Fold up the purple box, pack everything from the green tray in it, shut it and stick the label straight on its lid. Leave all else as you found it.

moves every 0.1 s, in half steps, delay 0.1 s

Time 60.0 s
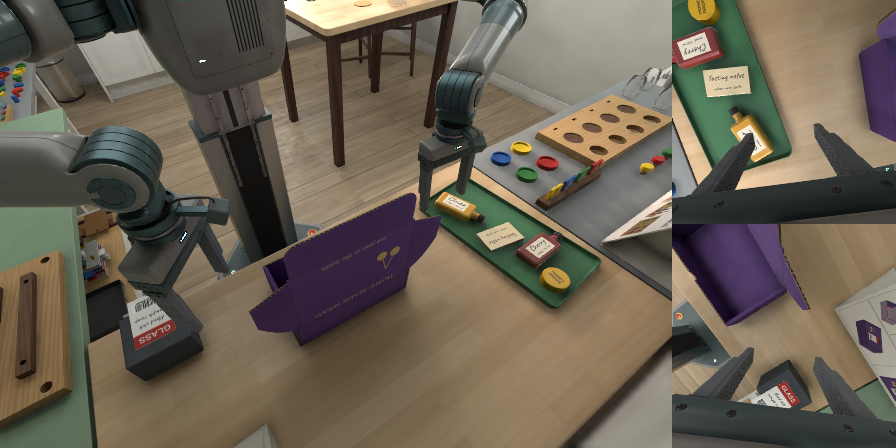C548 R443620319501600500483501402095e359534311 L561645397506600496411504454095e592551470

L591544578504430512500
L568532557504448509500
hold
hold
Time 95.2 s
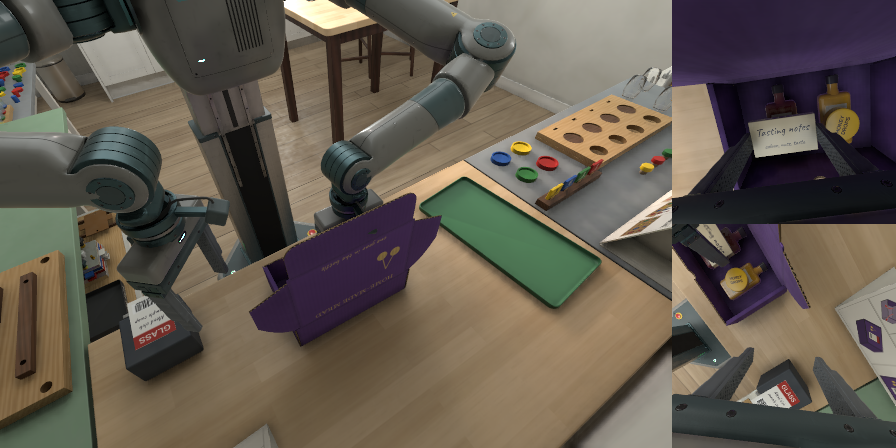C548 R442620319501600500482500402095e359534311 L502656359500600501413501451099e564568412

hold
hold
hold
hold
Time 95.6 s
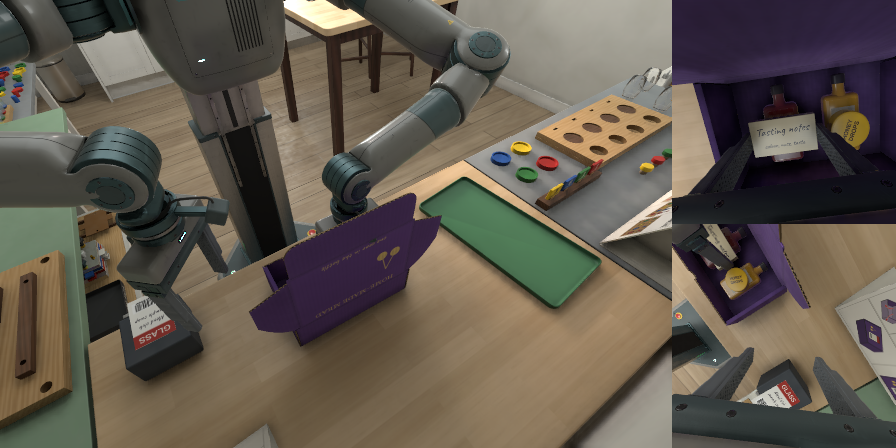C548 R442620319501600500482500402095e359534311 L502661359500600500413501451099e563570413

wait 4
R501498503500500500515 L501500503500500500514
L501500503500500500511
hold
L501498503
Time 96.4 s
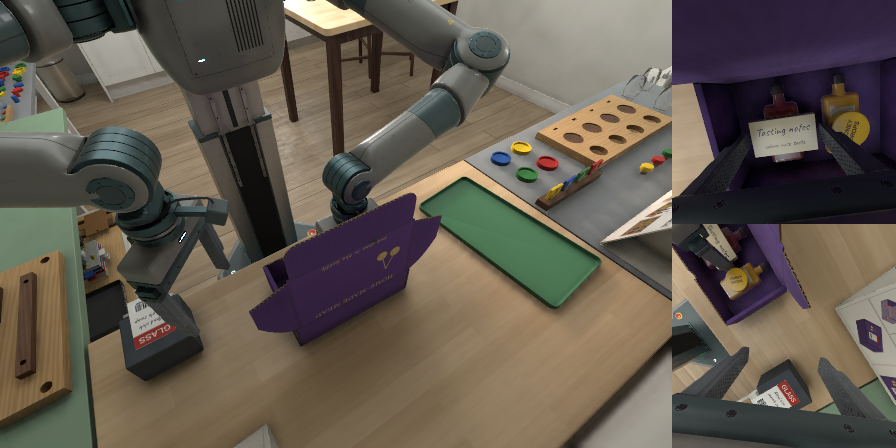C548 R442620319501600500482501402110e359534311 L502661359500600500413501451112e563571413

L501474503
L501434503
L507396504500504500500
L517376510500512500500
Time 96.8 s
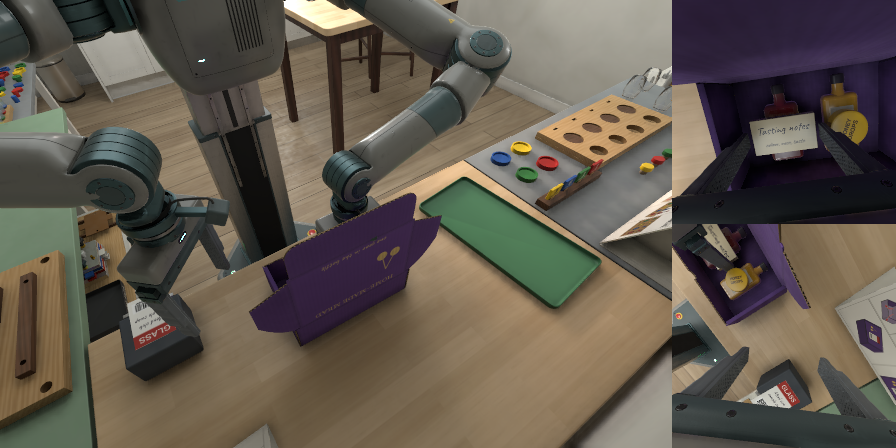C548 R442620319501600501482501402110e359534311 L502658359500600500413501451110e564569413

L536376522500528500500
L559388533500546500500
L583402545500562500500
L596412551500570500500
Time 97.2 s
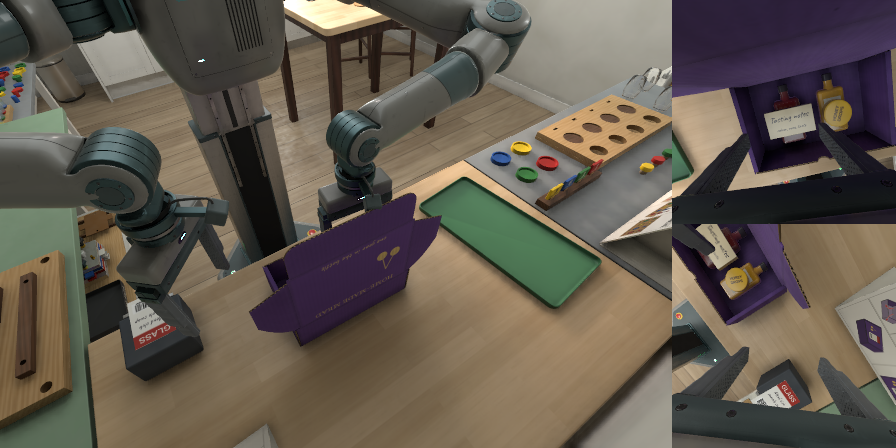C548 R442620319501600501482501402110e359534311 L506640361501600500408500461110e570557415

R519496507 L605418551502576501500
R552496515 L609422547502578501500
R579498517 L609432528502576501500
R591498515e600500485 L605446500500572500500
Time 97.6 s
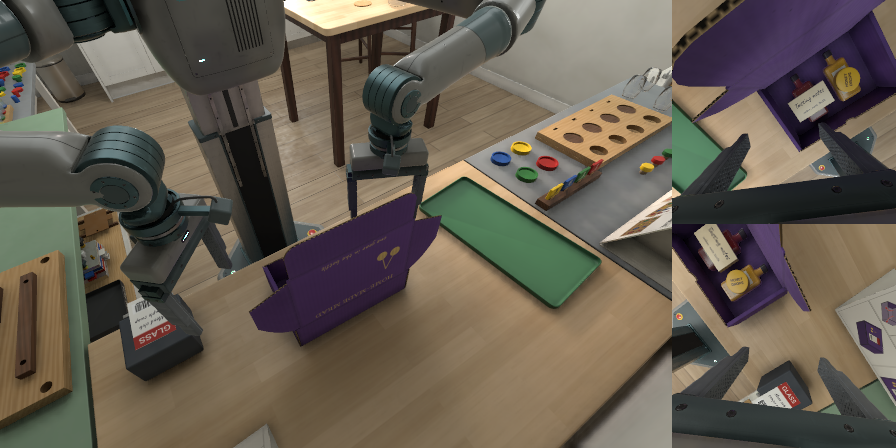C548 R444620319501600500482501402110e361534311 L521627368500600500400500498110e580546428

R589500507e596496488 L583464471500560500500e512464519
R582498500 L547478445501540498500e492476479
R563498496 L513488443501522498500
R539498498 L497492458
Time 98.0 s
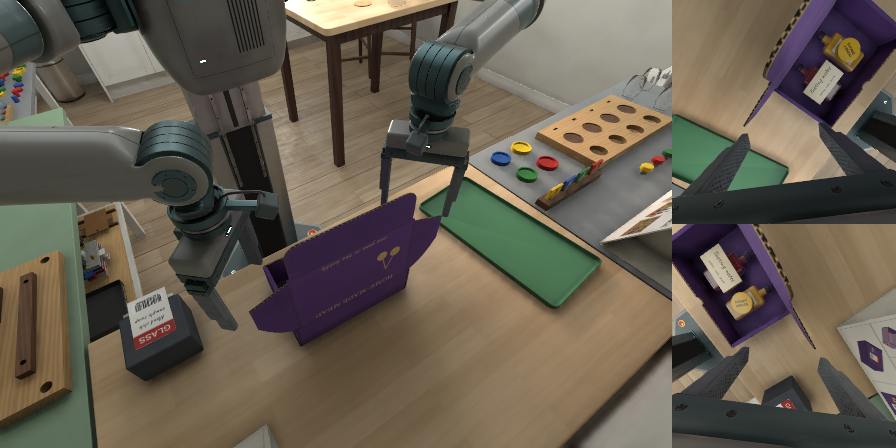C548 R458620320500600501482501402110e375533309 L535620366499600500405499531110e584540435

L495496478
hold
hold
hold
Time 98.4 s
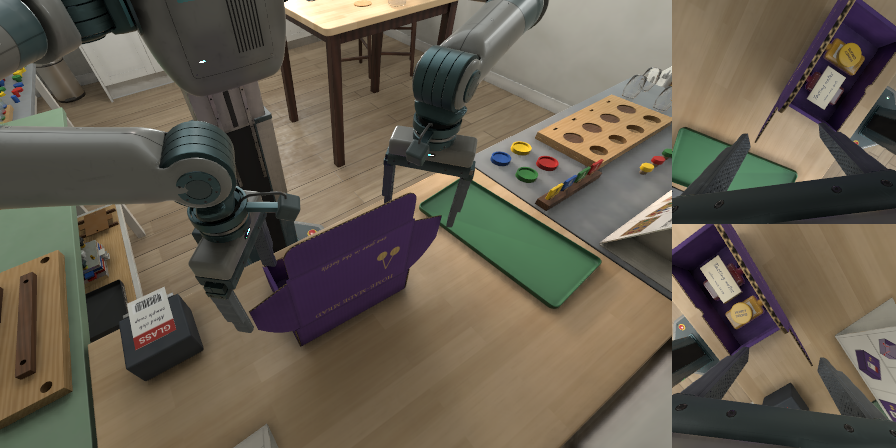C548 R463620320500600501482501402110e380533309 L535620360500600500406500535110e582539430

hold
hold
hold
L496498502
hold
